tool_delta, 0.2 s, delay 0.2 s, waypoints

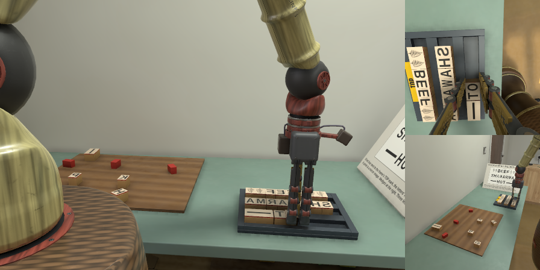R 201 342 700, -1 100 0, -12 0 -99, 33. Base. Camera 386, 0 25 97, 100 0 0

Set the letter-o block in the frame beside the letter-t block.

R499500502499500499491 B501500500
